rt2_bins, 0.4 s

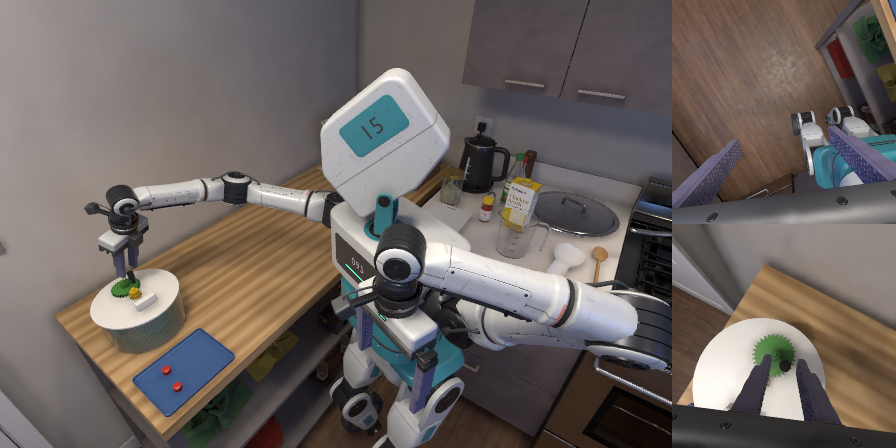R 621 -487 195, 22 -26 -94, -76 -65 0, 36. L 265 262 341, 0 0 -100, 0 -100 0, 128. Base. Camera 536 549 919, -42 -70 -57, -85 53 -2

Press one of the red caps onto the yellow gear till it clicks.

0 127 184 149 128 127 125 164 128 128 128 128 128 128 0 128 128 128
